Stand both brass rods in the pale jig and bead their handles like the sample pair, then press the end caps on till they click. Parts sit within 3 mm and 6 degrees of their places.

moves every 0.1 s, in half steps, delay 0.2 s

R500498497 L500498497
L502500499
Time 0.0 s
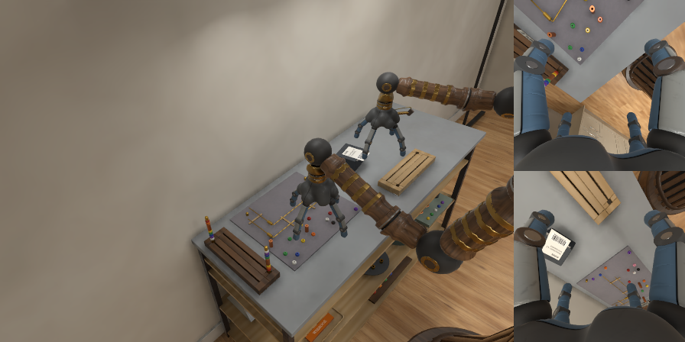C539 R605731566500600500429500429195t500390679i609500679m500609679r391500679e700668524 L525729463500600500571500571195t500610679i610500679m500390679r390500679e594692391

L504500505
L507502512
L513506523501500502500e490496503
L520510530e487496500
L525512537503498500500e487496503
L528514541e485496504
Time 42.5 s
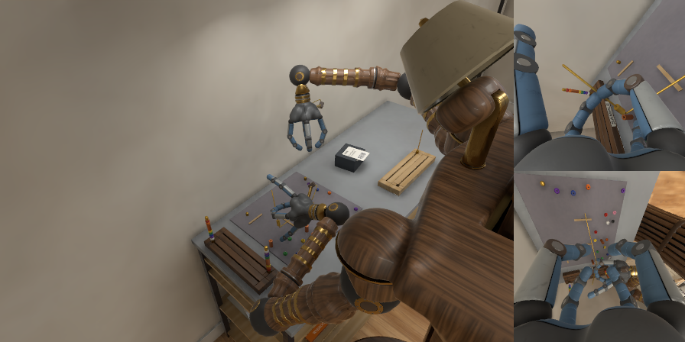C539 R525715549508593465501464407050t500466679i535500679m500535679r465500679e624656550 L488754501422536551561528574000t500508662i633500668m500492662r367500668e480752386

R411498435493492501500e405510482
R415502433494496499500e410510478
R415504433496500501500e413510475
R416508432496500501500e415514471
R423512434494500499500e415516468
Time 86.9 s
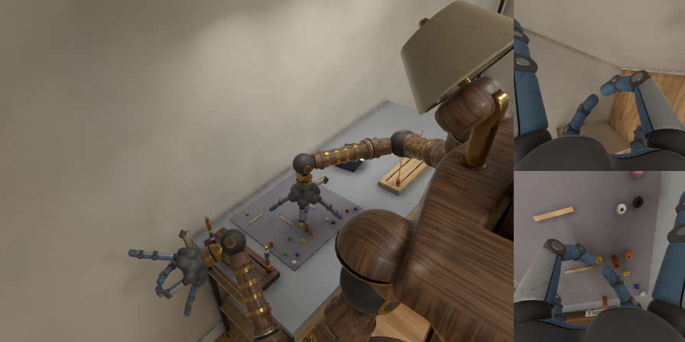C539 R517781512501600500475500403024t500478663i646500658m500521663r354500657e620713538 L393739409411536473483528594012t500516663i644500659m500484663r357500660e496766346

R497500497
hold
hold
hold
hold
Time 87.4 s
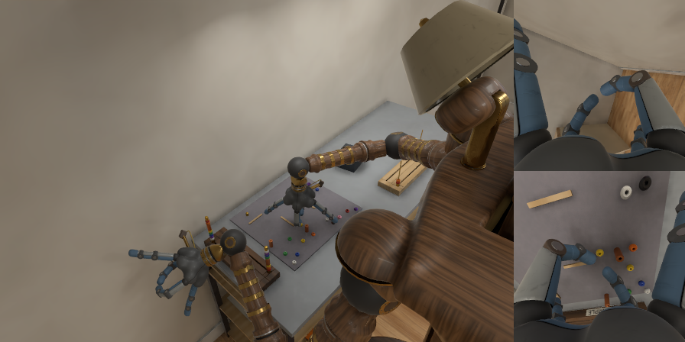C539 R514782511500600500474501403024t500478663i646500658m500521663r354500657e615714537 L393739408411536473483528594012t500516663i644500659m500484663r357500660e496766346

R503500500
hold
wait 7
R502510499
R503524497
R503536497
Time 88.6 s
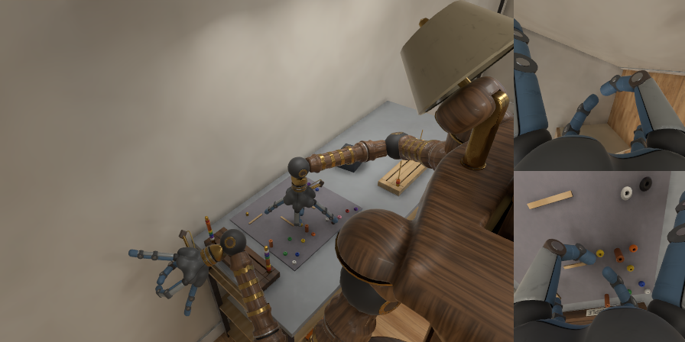C539 R514782511500600500474500403024t500478663i646500658m500521663r354500657e615714537 L393739408411536473483528594012t500516663i644500659m500484663r357500660e496766346

R502542496
R502536499
R502526499
hold
R502502499e497496503
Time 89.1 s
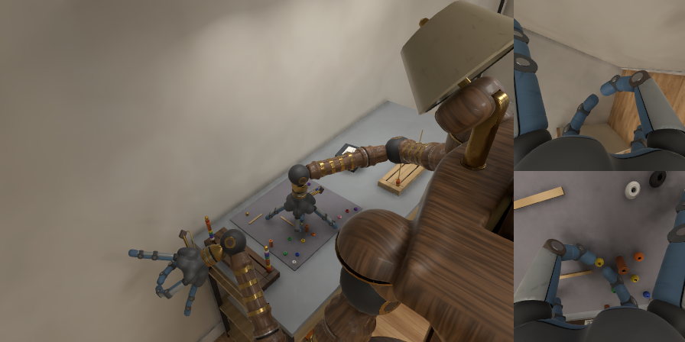C539 R514791511500600500474500403024t500478663i646500658m500521663r354500657e615718534 L393739408411536473483528594012t500516663i644500659m500484663r357500660e496766346

hold
hold
Rt500503500m500498500
Rt500505500m500495500
hold
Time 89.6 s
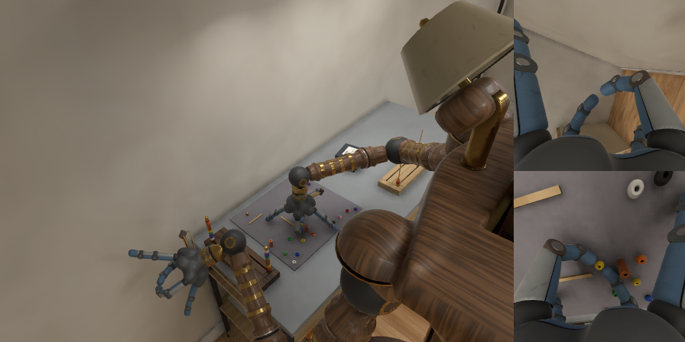C539 R514793511500600500474500403023t500478663i646500658m500521663r354500657e615718534 L393739408411536473483528594012t500516663i644500659m500484663r357500660e496766346

Rt500505500m500496500
Rt500499500m499500500
Rt500501499i498500501m500497498r502500502
Rt500503497i493500506m500494496r506500505
Rt500505497i492500506m500493495r508500506
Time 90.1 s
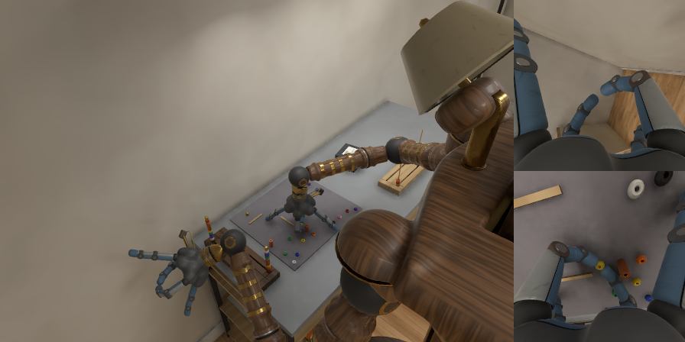C539 R514793511500600500474500403014t500483663i646500658m500517662r354500657e616718534 L393739408411536473483528594012t500516663i644500659m500484663r357500660e496766346

Ri492500506m500494496r508500506
Ri492500506r508500506
R502496499i492500506r508500506
R502478499i492500505r508500506
R504458499i492500505r508500505
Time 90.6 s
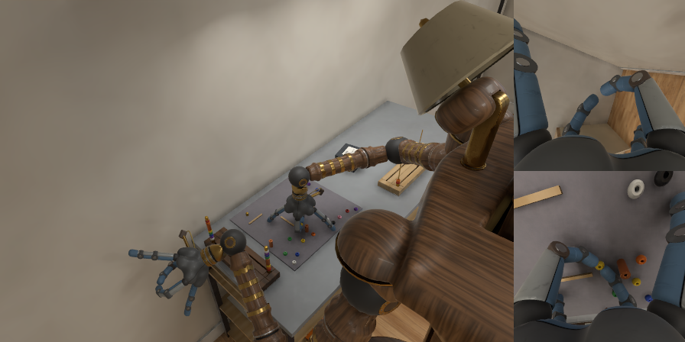C539 R514793511500600500474500403012t500484662i638500664m500516661r362500664e615718534 L393739408411536473483528594012t500516663i644500659m500484663r357500660e496766346

R517434505i492500505r508500505
R534418513500498500500i492500505r508500505
R561430525498496501500i492500505r508500505
R585452534497496500500i491500504r509500504e582472516
R597466540499496498500i492500504r507500504
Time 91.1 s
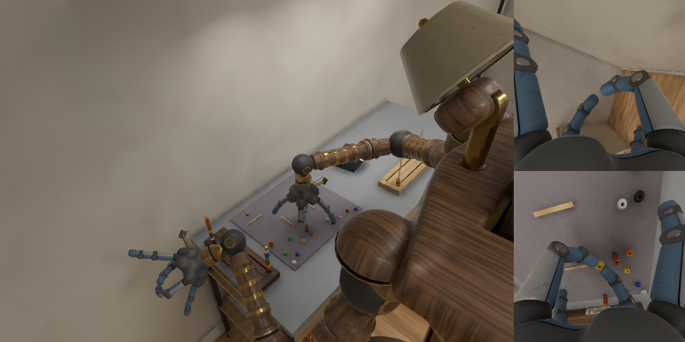C539 R519778513500600501475501403012t500484662i625500672m500516661r375500672e619713537 L393739408411536473483528594012t500516663i644500659m500484663r357500660e496766346

R600470540499494498500r506500503
R598472541499494498500
R600472540500494497500
R600472540500494497500
R598472541499494498500
